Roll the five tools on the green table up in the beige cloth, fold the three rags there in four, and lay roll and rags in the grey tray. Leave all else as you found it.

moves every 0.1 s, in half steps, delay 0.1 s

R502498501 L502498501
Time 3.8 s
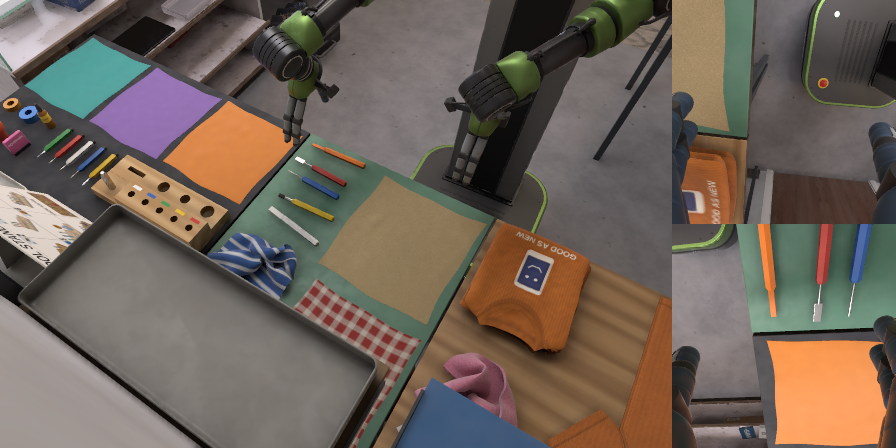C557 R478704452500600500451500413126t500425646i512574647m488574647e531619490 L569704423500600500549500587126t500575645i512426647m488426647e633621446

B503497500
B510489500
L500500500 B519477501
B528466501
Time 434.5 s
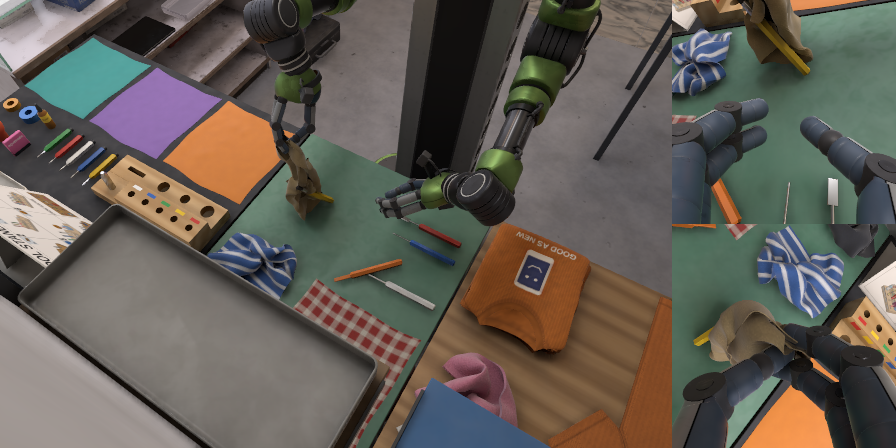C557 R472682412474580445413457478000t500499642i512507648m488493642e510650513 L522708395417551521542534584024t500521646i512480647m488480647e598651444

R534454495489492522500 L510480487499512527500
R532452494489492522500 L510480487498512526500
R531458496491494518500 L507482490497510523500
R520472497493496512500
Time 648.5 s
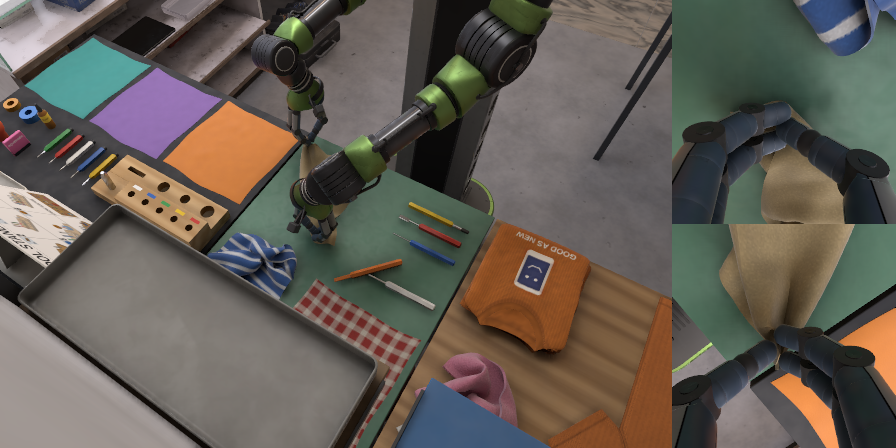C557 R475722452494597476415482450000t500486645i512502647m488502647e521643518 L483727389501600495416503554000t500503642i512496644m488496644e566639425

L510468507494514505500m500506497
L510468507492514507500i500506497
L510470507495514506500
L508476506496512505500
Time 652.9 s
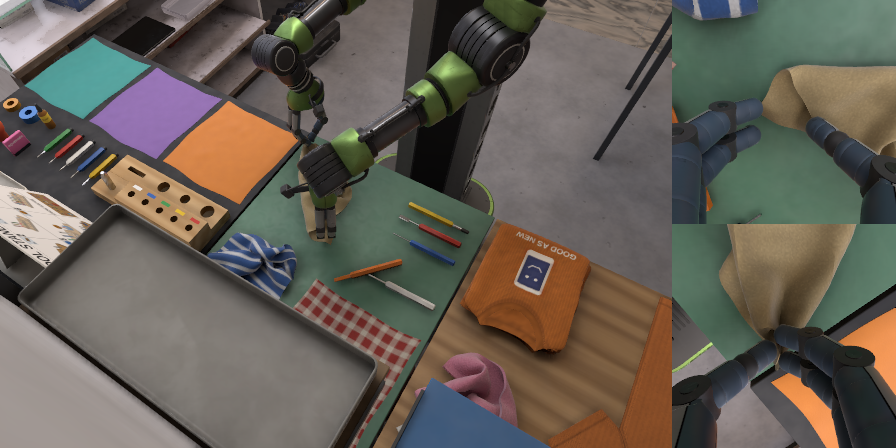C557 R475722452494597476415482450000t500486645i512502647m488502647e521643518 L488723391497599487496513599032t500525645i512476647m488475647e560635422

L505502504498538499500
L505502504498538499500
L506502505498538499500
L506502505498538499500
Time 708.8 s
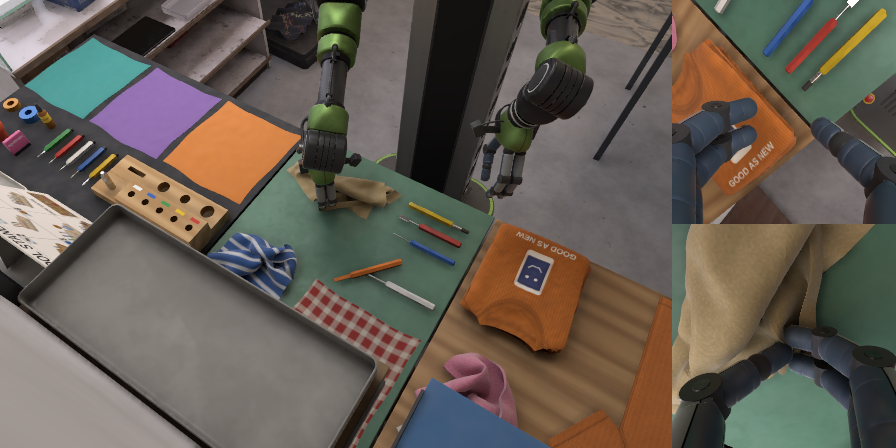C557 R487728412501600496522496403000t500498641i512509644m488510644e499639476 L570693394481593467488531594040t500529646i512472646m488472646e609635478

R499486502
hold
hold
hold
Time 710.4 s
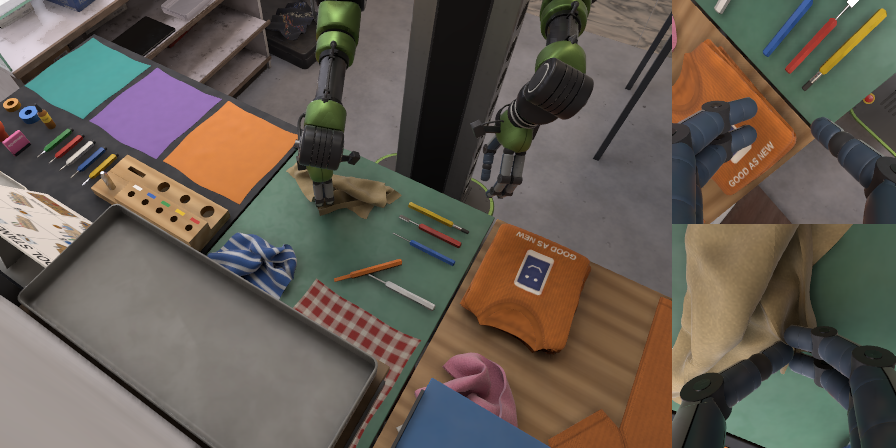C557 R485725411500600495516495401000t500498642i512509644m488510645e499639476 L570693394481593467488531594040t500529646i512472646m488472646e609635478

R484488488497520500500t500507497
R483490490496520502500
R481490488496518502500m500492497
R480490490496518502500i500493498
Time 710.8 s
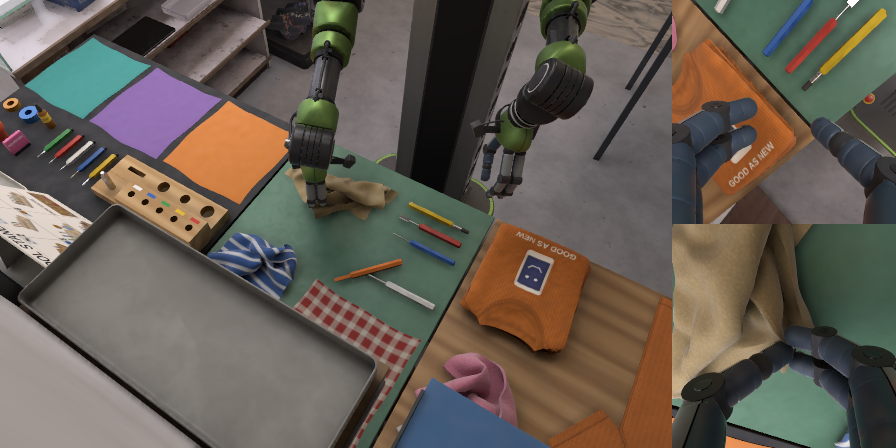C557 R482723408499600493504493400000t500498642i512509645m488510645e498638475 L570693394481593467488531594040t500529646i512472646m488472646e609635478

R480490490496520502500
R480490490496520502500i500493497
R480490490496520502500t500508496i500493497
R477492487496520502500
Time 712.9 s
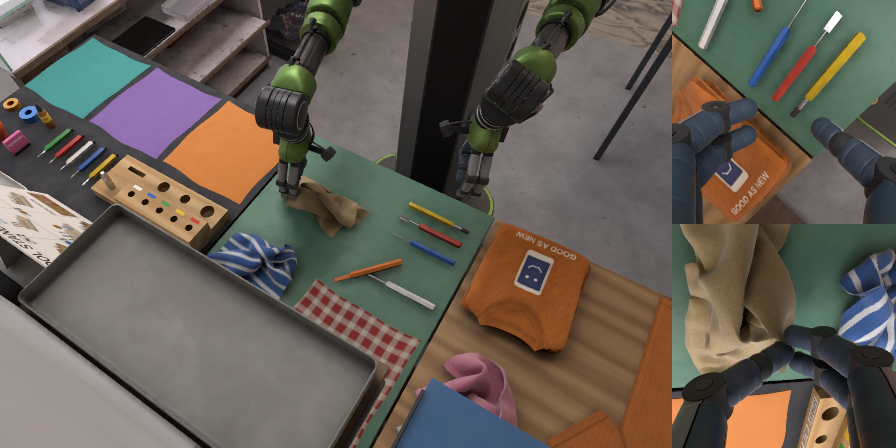C557 R471709406487596476468473409000t500498642i512509645m488510645e498640485 L557697397482593467500533594040t500529646i512472646m488472646e616636470

R496464525488510503500 L446516515498514496500
R498464526488510503500 L445516516499516494500
R498466526489512502500 L445514513499516494500
R498468529489512502500 L444516515499516494500
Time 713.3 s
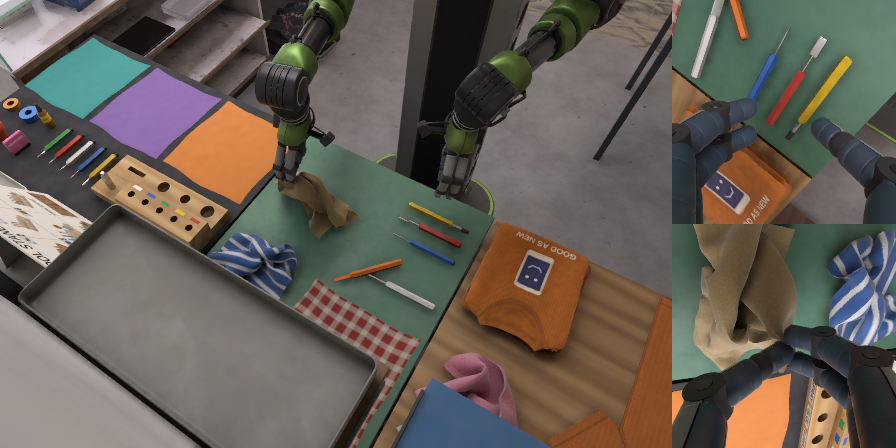C557 R470702410483594469463465414000t500498642i512509645m488510645e501641495 L546700399483593468511534593040t500529646i512472646m488472646e615639460

R497468530489510502500 L442516514499516494500
R497468533486510502500 L441516515499516494500
R497470533486510502500 L441516515499518494500
R498470536486512502500 L441514515499518494500
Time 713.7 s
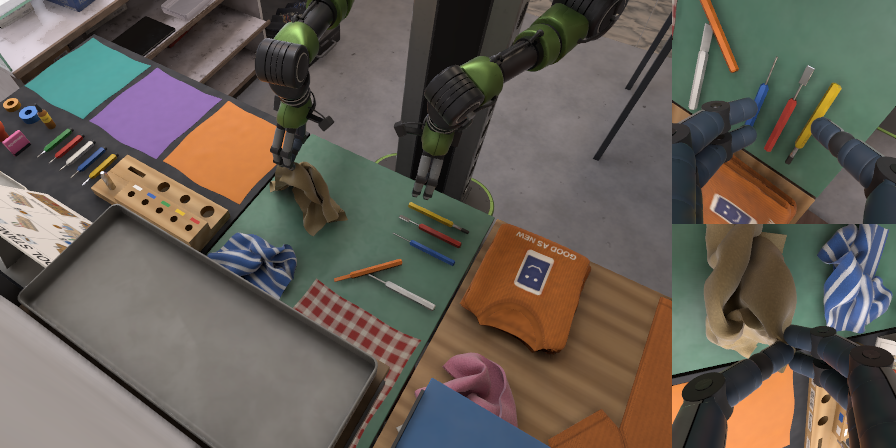C557 R470696415480591464458459419000t500498642i512509645m488510645e504641503 L536703402483593469521535591040t500529646i512472646m488472646e610640453

R499472534489510502500 L444514515499516494500
R499480524493508502500 L460510510
R500490513
hold
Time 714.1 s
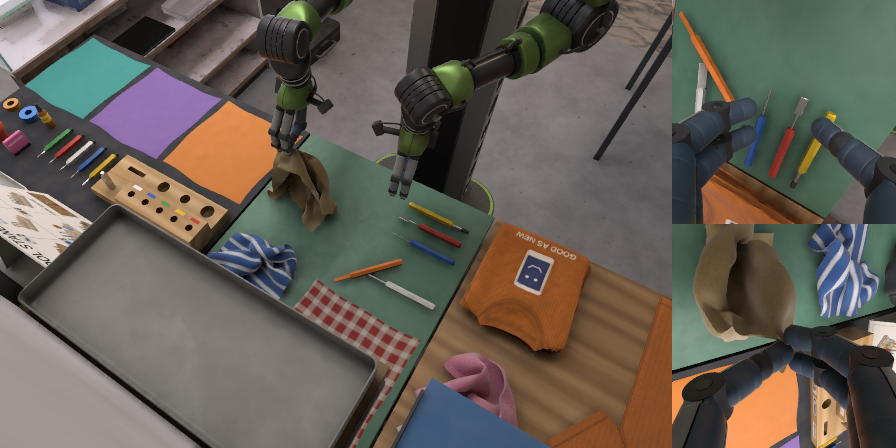C557 R469692420477588459454453425000t500498642i512509645m488510645e506641509 L527706404484594469529534589040t500529646i512472646m488472646e605641449

hold
hold
hold
hold
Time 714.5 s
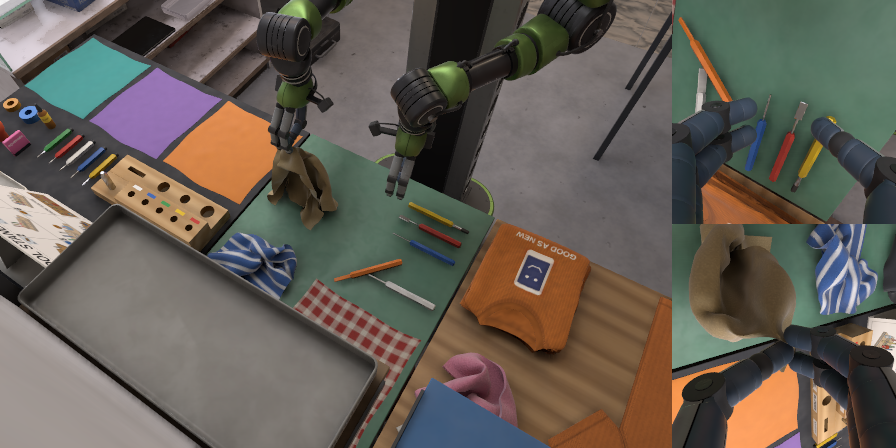C557 R469692420477588459454453425000t500498642i512509645m488510645e507641509 L527706404483594470530534589040t500529646i512472646m488472646e605641449

L502498504
hold
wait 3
L502498501
R502490501e502490501 L502490501e500490500
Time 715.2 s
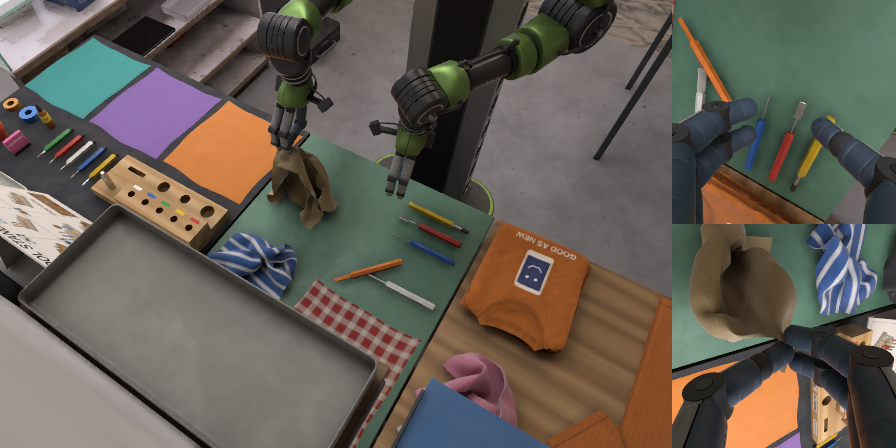C557 R469692420477588459454453425000t500498642i512509645m488510645e507641509 L527706404483594470530534589040t500529646i512472646m488472646e605641449

R502474501e502474501 L502474501e500474500
R502454501e502458501 L502456501e500458500
R500440503e500450500 L502440501e500450500
R500436503e500448500 L502436501e500448500
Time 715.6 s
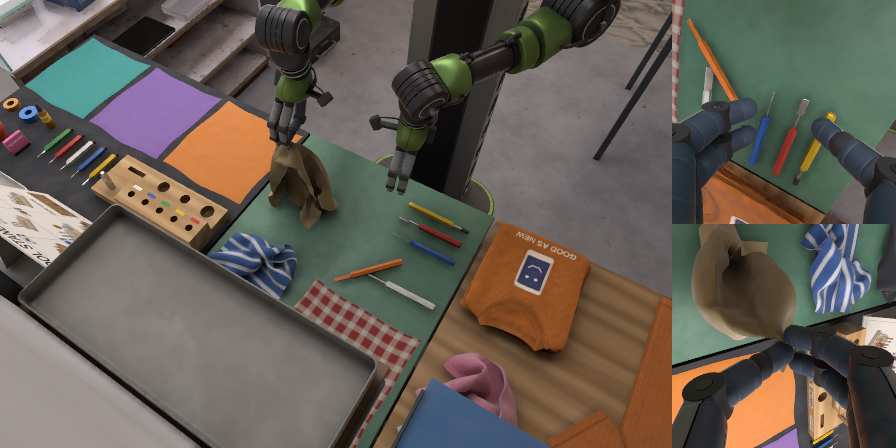C557 R469686420477588459454453425000t500498642i512509645m488510645e507635509 L527699404483594470530534589040t500529646i512472646m488472646e605635449

R500440503e500448500 L502440501e500448500
R502446501e500448500 L502446501e500448500
R502448501e500448500 L502448501e500448500
R502456501e502448501 L502456501e500448500
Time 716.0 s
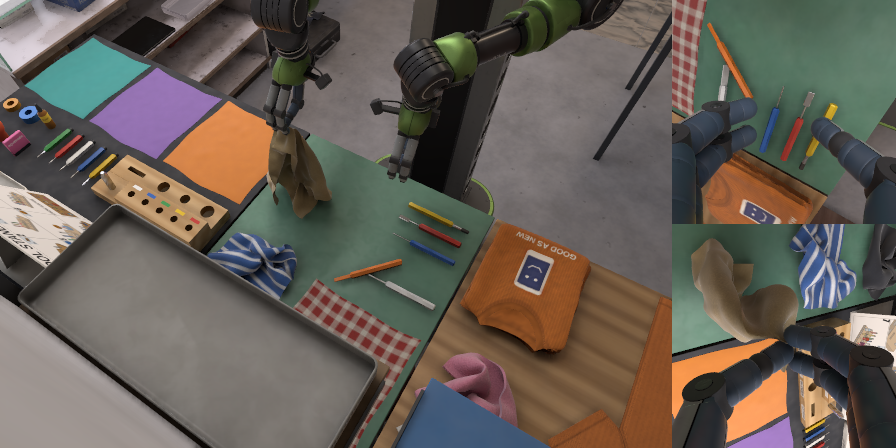C557 R469676420477588459454453425000t500498642i512509645m488510645e506626509 L527689404483594470530534589040t500529646i512472646m488472646e605626449

R502470501e502456501 L500470503e498458499
hold
hold
L502498501
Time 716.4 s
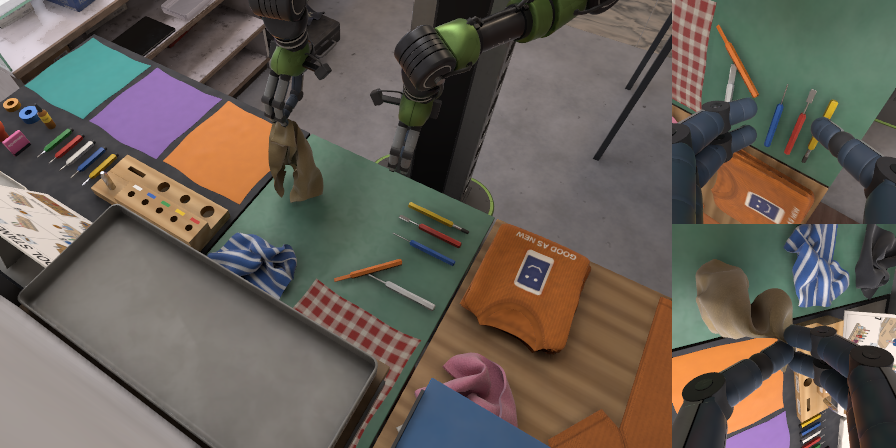C557 R469672420477588459454453425000t500498642i512509645m488510645e507620509 L527686404483594470530534589040t500529646i512472646m488472646e605621449

hold
hold
hold
hold
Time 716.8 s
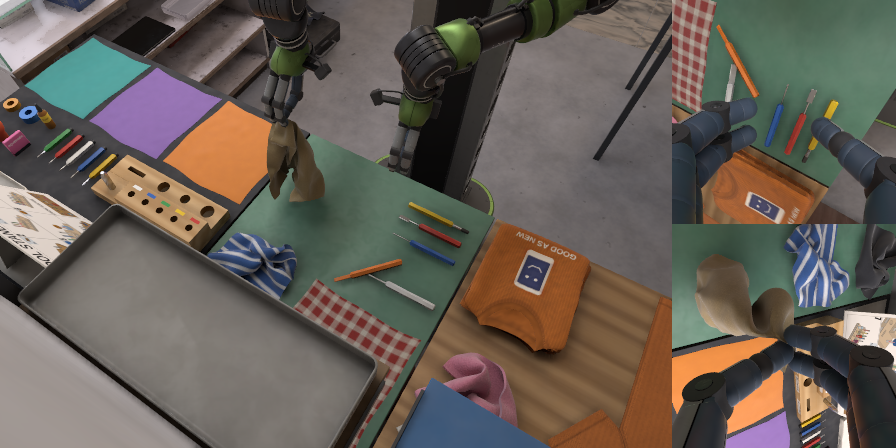C557 R469672420477588459454453425000t500498642i512509645m488510645e507620509 L527686404483594470530534589040t500529646i512472646m488472646e605621449

hold
R503496502498500499500 L502498501502500501500
R503490502498502499500 L501494498509494504500
R503484502498504499500 L500490493517488508500
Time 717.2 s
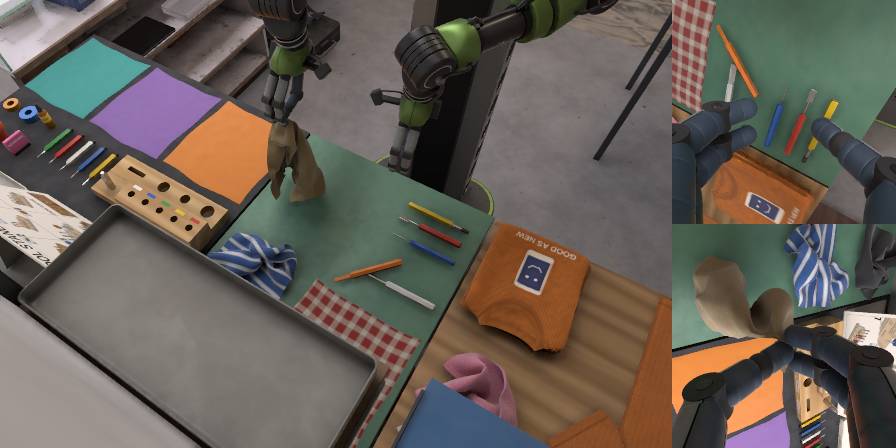C557 R469672420477588459453453425000t500498642i512509645m488510645e507620510 L527686404483594471529533590040t500529646i512472646m488472646e605621449

R503478502498504499500 L497486490523482510500
R504476501497504498500 L498486489524480511500
R504476501497506498500 L498486489526480512500
R504476501494506498500 L500486490526480512500
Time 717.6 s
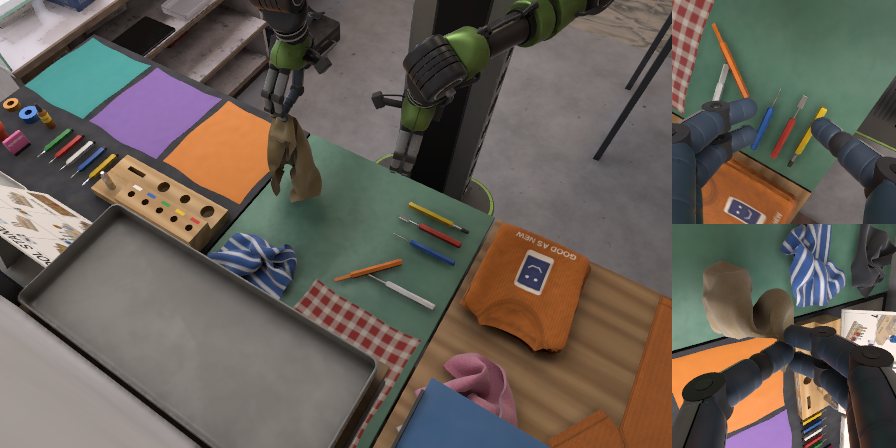C557 R470668420477588458451453427000t500498642i512509645m488510645e507620510 L527683402480596482517521596040t500529646i512472646m488472646e603621448

R505476504493506500500 L500486490526480512500
R505476504492506501500 L499486492524480511500
R506476502492506501500 L498486489524480511500
R504478501492506501500 L497488490523480513500
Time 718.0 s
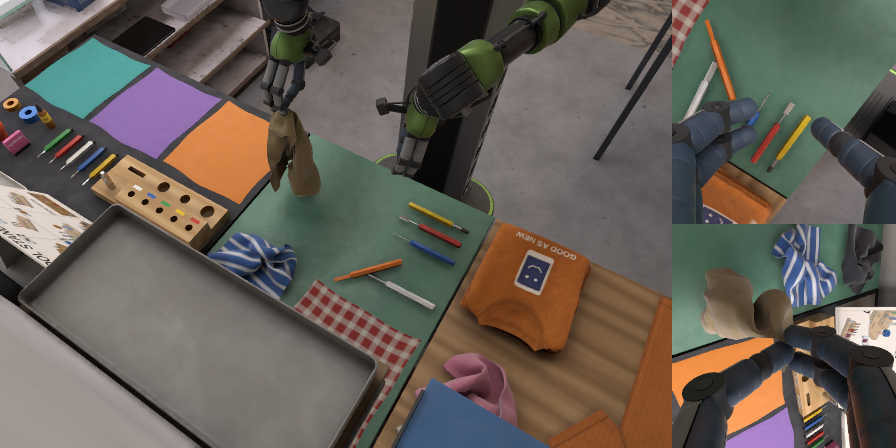C557 R470664420475586455448449431000t500498642i512509645m488510645e508620512 L526681400474596495504507600040t500529646i512472646m488472646e601621447

R504478501493506500500 L498488489526480512500
R504476501493504500500 L500488490526480512500
R504476501494504498500 L500486490526480512500
R503476502496506499500 L500488490524480511500
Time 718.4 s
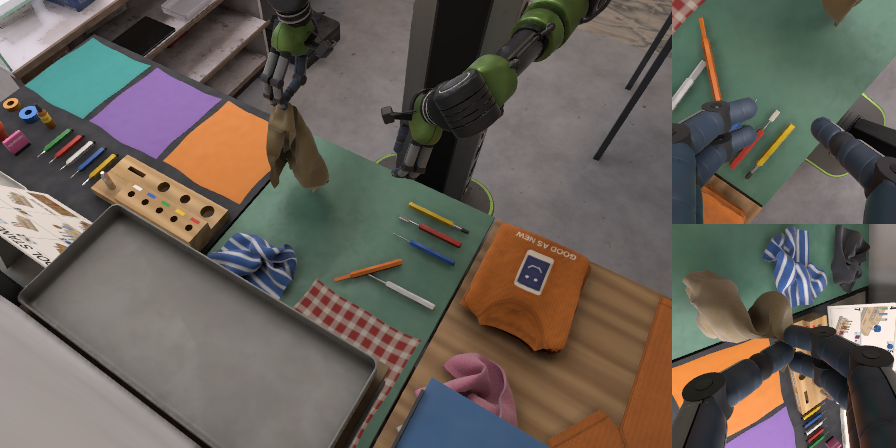C557 R471660420474584453446447435000t500498642i512509645m488510645e508620513 L526679399467594506492491599040t500529646i512472646m488472646e599621445

R503476502496506499500 L499486492524480511500
R505476504494506501500 L499488492524480511500
R506476502493504500500 L500488490524480511500
R506478502493504500500m500492497 L500488490523480513500
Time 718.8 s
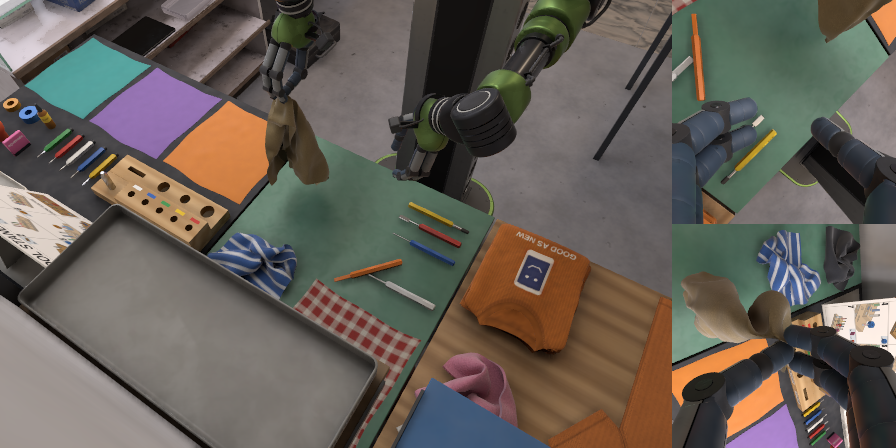C557 R471656420473583451444445438000t500498642i512509645m488510645e509620514 L525677397460590515481475595040t500529646i512472646m488472646e598621443

R504478501494506498500 L500488490525480514500
R504476501494506498500 L497488490526480512500
R503476502494506498500 L498488489526480512500
R503476502493504500500 L497488490524480511500
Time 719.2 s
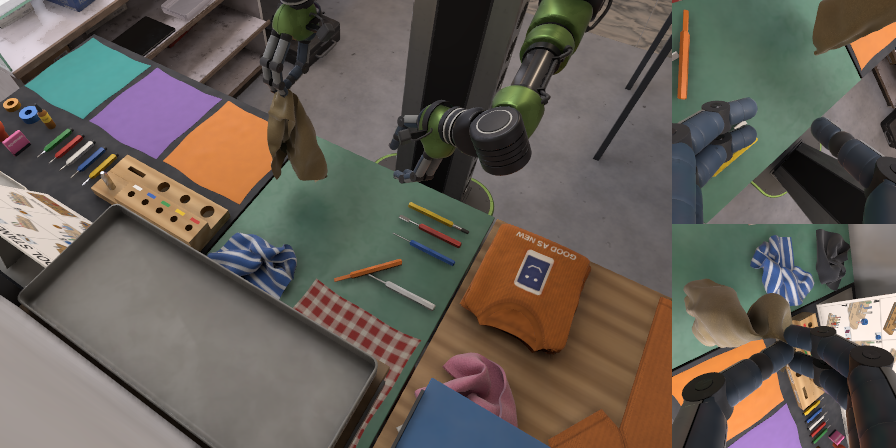C557 R472652420472581449441444442000t500498642i512509645m488510645e509619515 L524675395451584524473460587040t500529646i512472646m488472646e597621441

R503476502493506500500 L500488493524480511500
R504476501493506500500 L500488493524480511500
R504476501 L500488493526480512500
R504478501496504499500 L499488492526480512500
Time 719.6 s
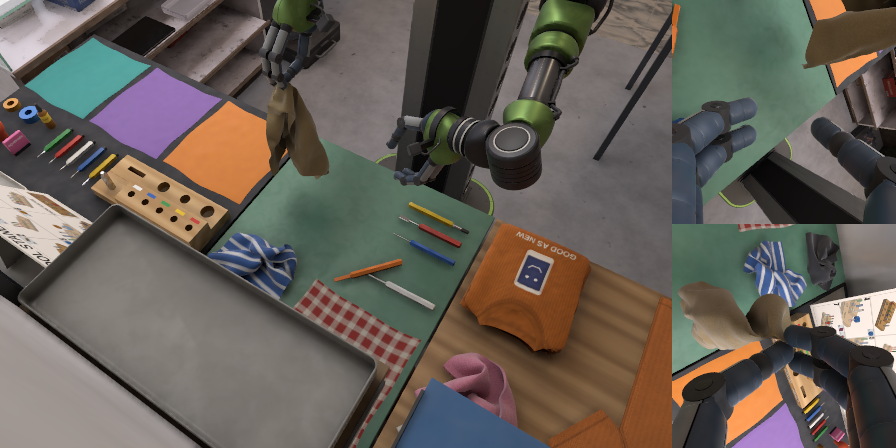C557 R472648420471579447439442446000t500498642i512509645m488510645e509619516 L524673393443576529466445576040t500529646i512472646m488472646e597621440

R503478502494504498500 L499488492524480511500
R504478501493506500500 L500488490524480511500
R503478502493506500500 L499488492523480513500
R505476504493506500500 L499488492525480514500
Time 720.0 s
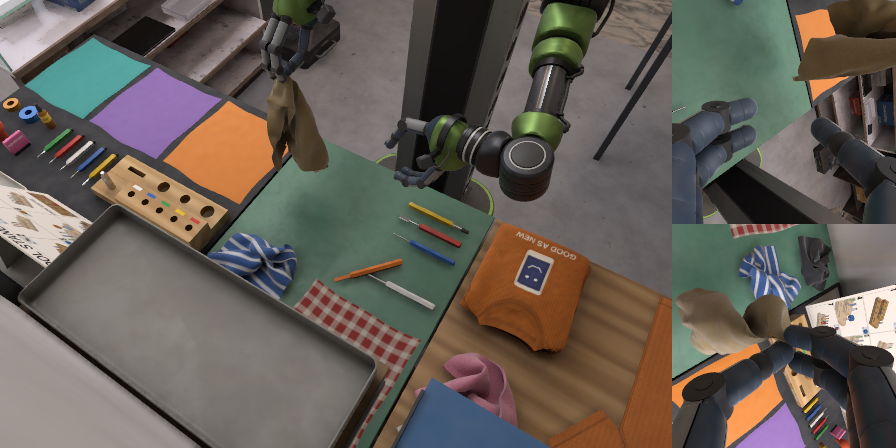C557 R473645420469578445437440450000t500498642i512509645m488510645e510619517 L524671392434567533462432562040t500529646i512472646m488472646e597621440

R505476504494504498500 L498488493526480512500
R504478501494504498500 L499490492524480511500
R503484500 L501492496517486508500
R502492501498502499500 L501496498
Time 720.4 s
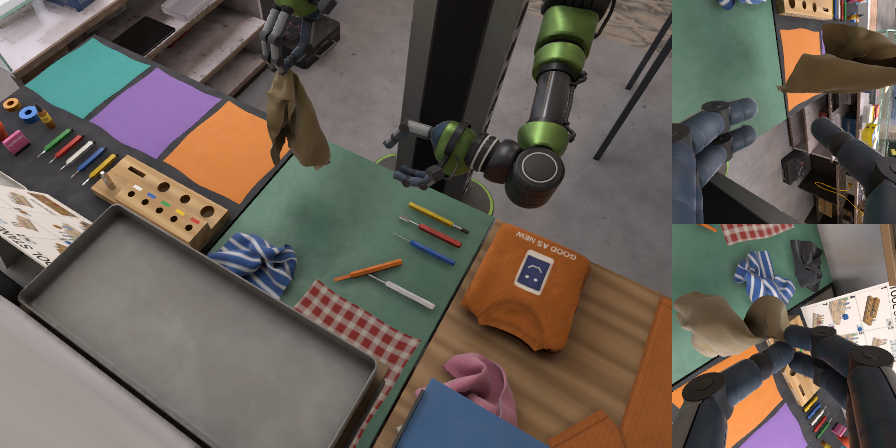C557 R473641420469576443435439454000t500498642i512509645m488510645e510619518 L523669390426559534460422549040t500529646i512472646m488472646e597621440

hold
R500498503
hold
hold
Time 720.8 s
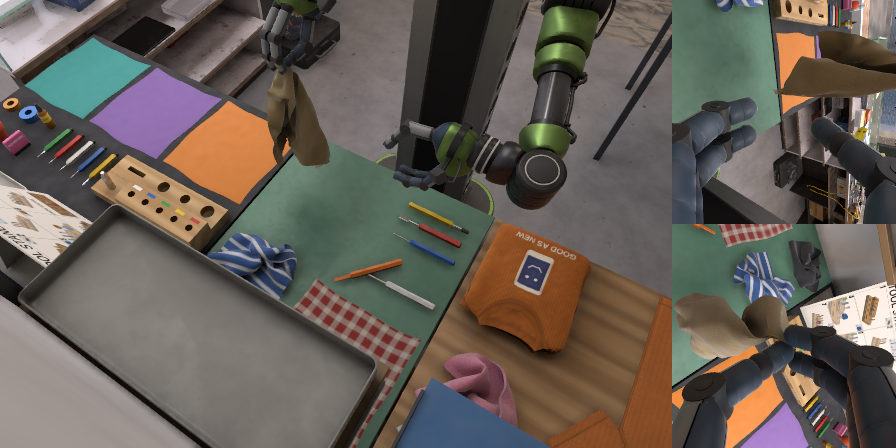C557 R473641420469576443435440454000t500498642i512509645m488510645e510619517 L523669390425557534461421547040t500529646i512472646m488472646e597621440

hold
hold
hold
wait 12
L495502504500488500500
